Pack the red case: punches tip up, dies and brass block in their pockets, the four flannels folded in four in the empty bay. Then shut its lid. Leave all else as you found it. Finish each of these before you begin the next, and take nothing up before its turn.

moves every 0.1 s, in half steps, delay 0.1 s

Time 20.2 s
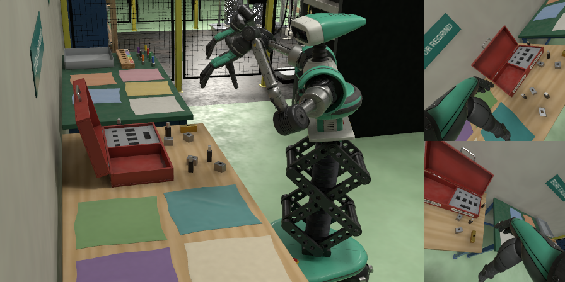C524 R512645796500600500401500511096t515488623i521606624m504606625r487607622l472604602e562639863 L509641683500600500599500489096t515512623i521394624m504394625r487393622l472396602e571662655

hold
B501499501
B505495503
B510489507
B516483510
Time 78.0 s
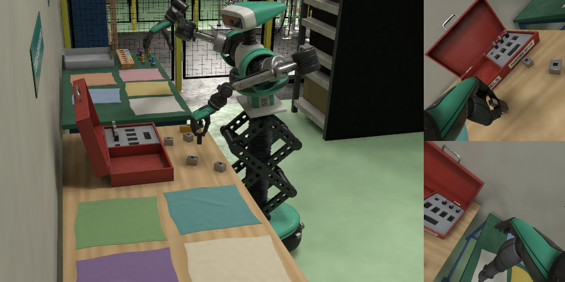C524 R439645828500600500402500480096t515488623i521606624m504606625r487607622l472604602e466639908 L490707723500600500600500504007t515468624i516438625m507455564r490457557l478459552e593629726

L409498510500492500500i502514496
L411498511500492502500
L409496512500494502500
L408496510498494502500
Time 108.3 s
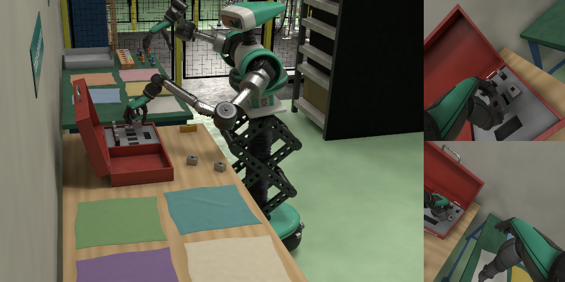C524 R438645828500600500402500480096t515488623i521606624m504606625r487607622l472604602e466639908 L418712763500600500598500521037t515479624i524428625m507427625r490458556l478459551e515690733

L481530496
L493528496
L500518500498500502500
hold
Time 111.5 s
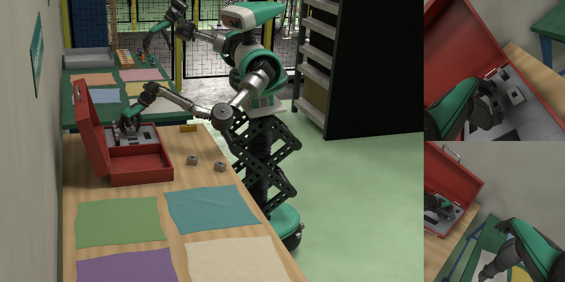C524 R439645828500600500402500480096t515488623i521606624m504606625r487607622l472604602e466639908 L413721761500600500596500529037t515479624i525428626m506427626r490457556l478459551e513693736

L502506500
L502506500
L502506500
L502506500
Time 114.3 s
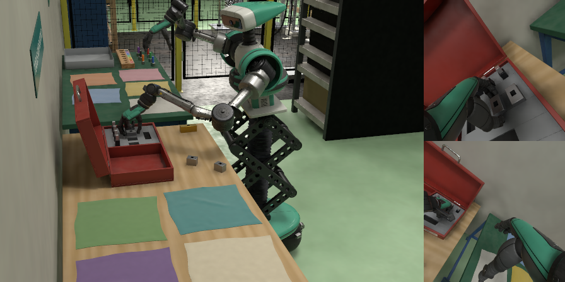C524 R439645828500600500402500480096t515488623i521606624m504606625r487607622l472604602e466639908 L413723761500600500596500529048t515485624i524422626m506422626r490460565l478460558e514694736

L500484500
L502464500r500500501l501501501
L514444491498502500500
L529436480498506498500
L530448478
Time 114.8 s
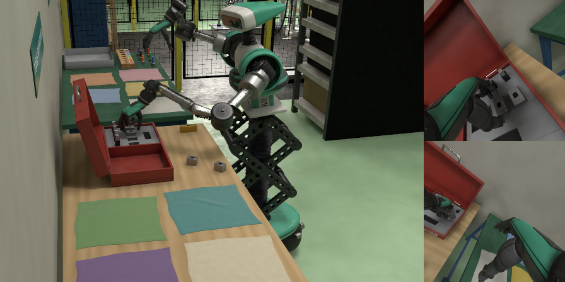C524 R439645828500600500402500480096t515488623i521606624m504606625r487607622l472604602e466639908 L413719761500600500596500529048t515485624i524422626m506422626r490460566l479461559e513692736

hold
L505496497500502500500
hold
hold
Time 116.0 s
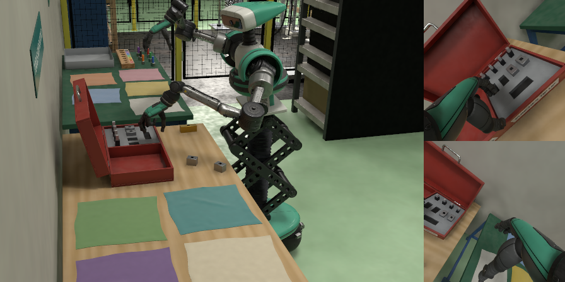C524 R439645828500600500402500480096t515488623i521606624m504606625r487607622l472604602e466639908 L442712741500600499600500508060t515490624i524416626m506416626r490460566l479461560e545682716

L591504443500520498500
L588502446500520498500e584308503
L587500444502518498500e566328525
L588500436502516500500e564378535
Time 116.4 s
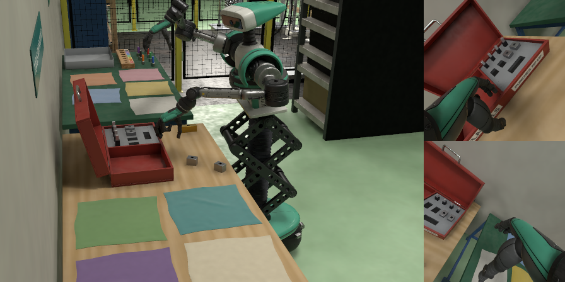C524 R439645828500600500402500480096t515488623i521606624m504606625r487607622l472604602e466639908 L460713730501600499600499494060t515490624i524416626m506416626r490460566l479461560e566651711

L586504436502518500500
L582508439500520500500
L564528455500514500500
L539548474
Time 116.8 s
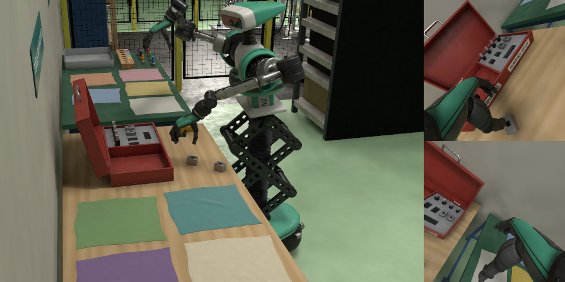C524 R439645828500600500402500480096t515488623i521606624m504606625r487607622l472604602e466639908 L478714718500600499598500481060t515490624i524416626m506416626r490460566l479461560e578634718

L517552488
L503542495
L500524500
hold
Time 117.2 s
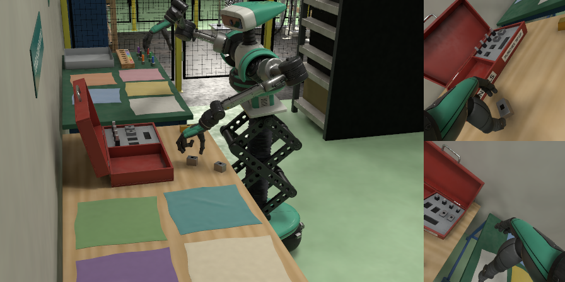C524 R439645828500600500402500480096t515488623i521606624m504606625r487607622l472604602e466639908 L483722714500600500598500478060t515490624i524416626m506416626r490460566l479461560e580636717

hold
hold
hold
L500508500500502500500
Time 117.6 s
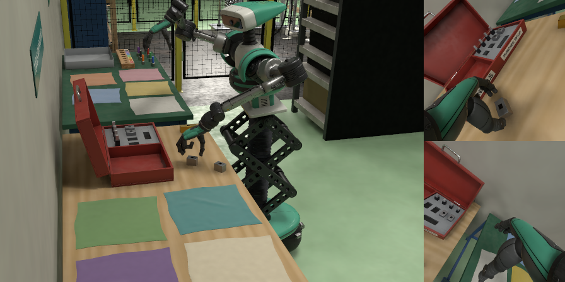C524 R439645828500600500402500480096t515488623i521606624m504606625r487607622l472604602e466639908 L483724714500600499598500478060t515490624i524416626m506416626r490460566l479461560e579637717

L502518498500506500500
L502524498
L502526500
L502522500
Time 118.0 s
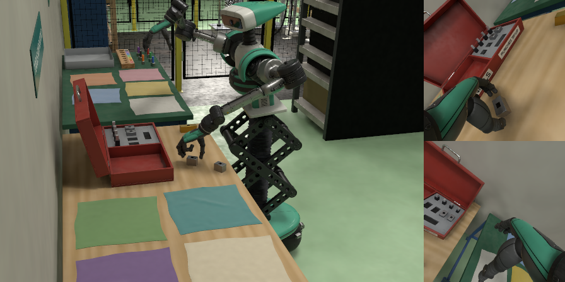C524 R439645828500600500402500480096t515488623i521606624m504606625r487607622l472604602e466639908 L483728714500600500597500476060t515490624i524416626m506416626r490460566l479461560e578639716

L500518500
hold
hold
hold
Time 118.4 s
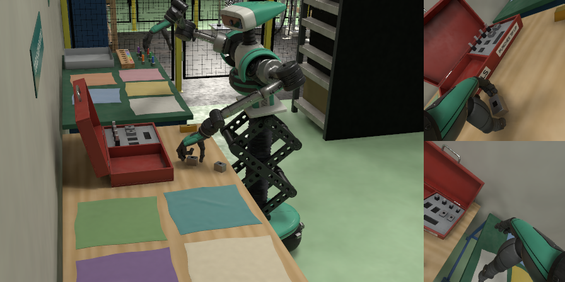C524 R439645828500600500402500480096t515488623i521606624m504606625r487607622l472604602e466639908 L483731714500600500597500476060t515490624i524416626m506416626r490460566l479461560e577640715

Lt500496500i500502500m500503500
Lt500494500i500504500m500505500
Lt500494500m500505500
Lt500495500i500504500m500505500
Lt500496500i500505500m500505500
Lt500496500i500506500m500505500
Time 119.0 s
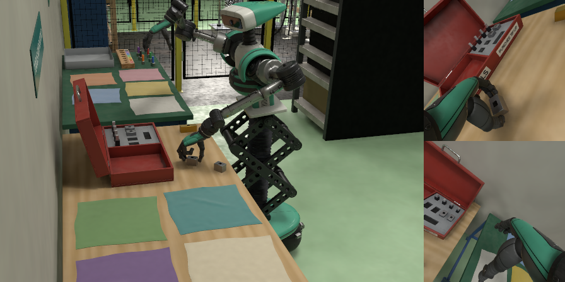C524 R439645828500600500402500480096t515488623i521606624m504606625r487607622l472604602e466639908 L483731714500600499597500476049t515484624i524420626m506421626r490460566l479461560e577640715

Lt500496500i500506500m500505500
Lt500496500i500507500m500505500
Lt500496500i500502500m500501500
Lt500496499i499503499m500502499r500500499
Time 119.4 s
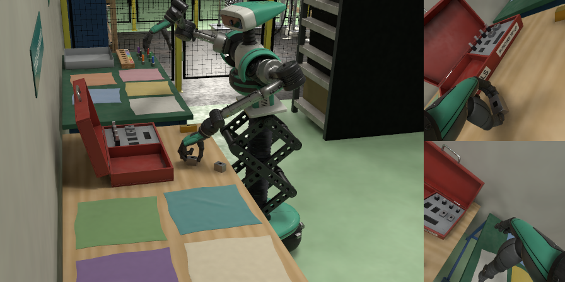C524 R439645828500600500402500480096t515488623i521606624m504606625r487607622l472604602e466639908 L483731714500600499597500476040t515481625i524427626m506427626r490460566l479461560e577640715

Lt501488498i499506498m500505498r500500497l500500498
Lt501481496i499511498m500510497
Lt501480495i499511498r500500497l501500497
Lt501480495i499512498m500510497r500500497l501499497
Lm500510497r500500497
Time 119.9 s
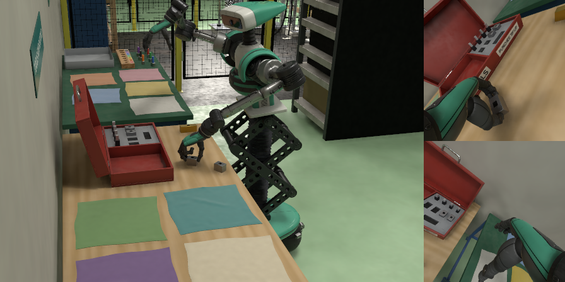C524 R439645828500600500402500480096t515488623i521606624m504606625r487607622l472604602e466639908 L483731714500600499597500476037t515479624i524427626m506427625r490460563l479461557e577640715

Lt502480495r500500497l500500498
Lr500500497l500500498
hold
L500492500r500499497l500499498
L500480500
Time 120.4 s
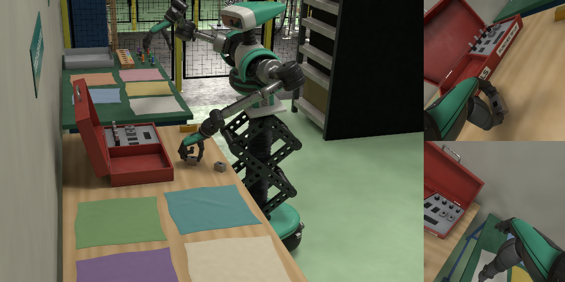C524 R439645828500600500402500480096t515488623i521606624m504606625r487607622l472604602e466639908 L483731714500600500597500476037t515479624i524427626m506427625r490460559l479460554e577640715

L500462500
L500444502502500500500r500499499l500499499
L495428505
L488418508
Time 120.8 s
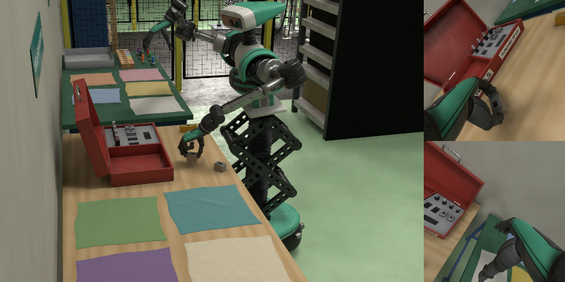C524 R439645828500600500402500480096t515488623i521606624m504606625r487607622l472604602e466639908 L483725714500600500597500476037t515479624i524427626m506427625r490459557l478459552e579638717

L467428517500496500500r500499499l500499499
L441458532500488500500
L422486544500480500500
L413498548500480500500
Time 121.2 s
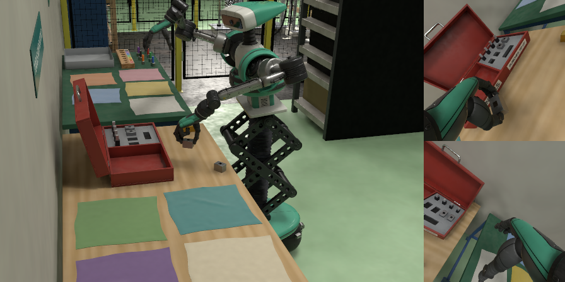C524 R439645828500600500402500480096t515488623i521606624m504606625r487607622l472604602e466639908 L477712717500600500598500479037t515479624i524428626m506427625r490458556l478458551e578636717

L413498550500480500500
L414498546500480500500
L415496542500480502500
L413496542499480504500
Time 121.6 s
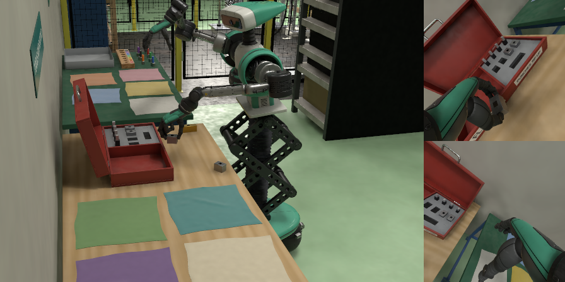C524 R439645828500600500402500480096t515488623i521606624m504606625r487607622l472604602e466639908 L459712727501600500600499493037t515479624i524428626m506427625r490458556l478458551e566652711

L412496545500480502500
L411496549500480502500
L410496551498480502500
L412496552498480502500
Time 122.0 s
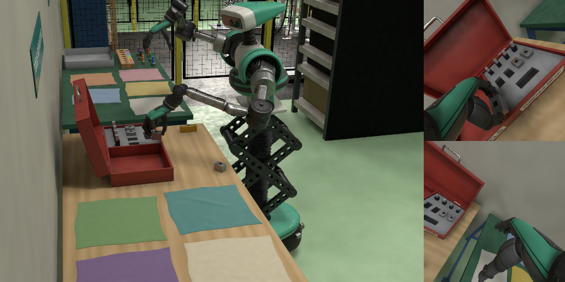C524 R439645828500600500402500480096t515488623i521606624m504606625r487607622l472604602e466639908 L442712735500600501600500508037t515479624i524428626m506427625r490458556l478458551e546682715

L413496550498480500500
L413498548498480500500
L425506542498484502500
L445522535498490502500
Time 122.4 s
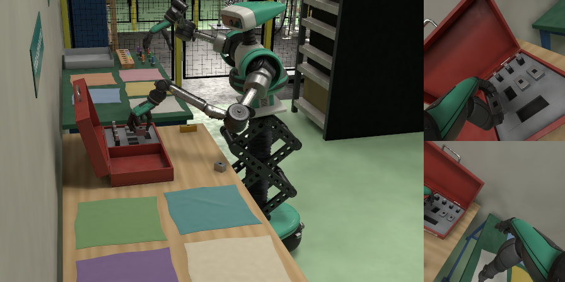C524 R439645828500600500402500480096t515488623i521606624m504606625r487607622l472604602e466639908 L424711744501600501597499523037t515479624i524428626m506427625r490458556l478458551e525689726

L469532520
L486534509500498502500
L497524503
hold
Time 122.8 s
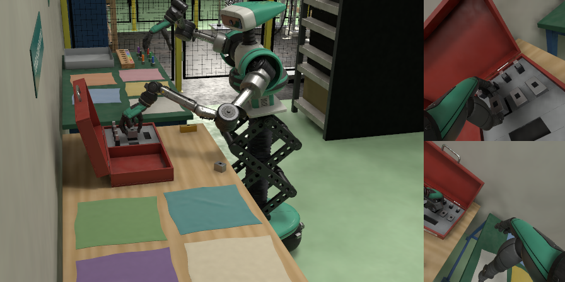C524 R438645828500600500402500480096t515488623i521606624m504606625r487607622l472604602e466639908 L416717749500600500596500528037t515479624i524428626m506427625r490458556l478458551e518692732

hold
L500496500
hold
hold
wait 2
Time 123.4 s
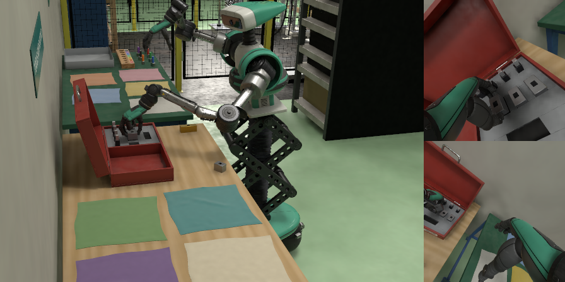C524 R439645828500600500402500480096t515488623i521606624m504606625r487607622l472604602e466639908 L416719749500600500596500528037t515479624i524428626m506427625r490458556l478458551e519692732

hold
L500498500
L500502500t503480495r499499500
L500506500e501496496
L502508500
L502506500
L502508500
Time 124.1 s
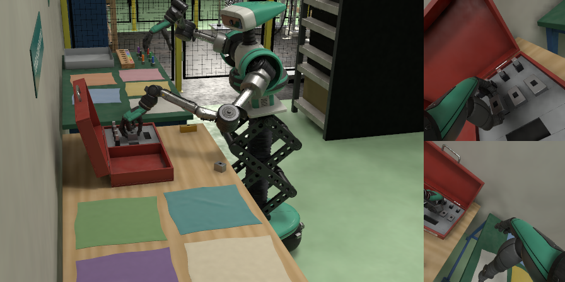C524 R439645828500600500402500480096t515488623i521606624m504606625r487607622l472604602e466639908 L416720749500600500596500528037t516480624i524428626m506428625r490457556l478458551e519692731

L500508500
L500508500
L500508500
L500506500
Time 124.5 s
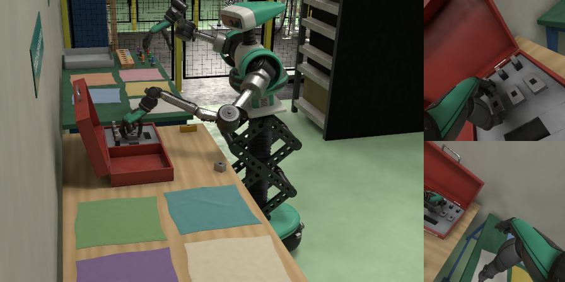C524 R438645828500600500402500480096t515488623i521606624m504606625r487607622l472604602e466639908 L416722749500600500596500528037t516479624i524428626m506428625r490457556l478458551e520693731

L500506500
hold
hold
L500498500
